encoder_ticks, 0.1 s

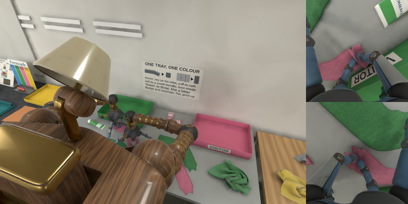R joints 15 71 -97 99 70 -86 54, 568 102 819, 0 0 -100, 85 53 0, 5, tips 0 -12 178, 146 0 158, 0 12 178, -146 0 158. L joints 54 76 -100 94 75 -81 -44, 698 319 819, 0 0 -100, -6 100 0, 6, tips 0 12 178, 146 0 157, 0 -14 178, -146 0 158. Torso joints 317. Base. Camera -244 -368 1908, 75 28 -60, 35 -94 -1
2215,2858,940,3177,2844,1071,2667,5,0,-12,178,146,0,158,0,12,178,-146,0,158,2658,2915,905,3119,2902,1128,1550,6,0,12,178,146,0,157,0,-14,178,-146,0,158,317,0,0,2048

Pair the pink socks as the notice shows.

2212,2857,940,3170,2843,1073,2664,0,0,-8,179,146,0,158,0,9,179,-146,0,158,2654,2912,905,3118,2901,1128,1552,0,0,8,178,147,0,157,0,-10,178,-146,0,158,317,0,0,2048
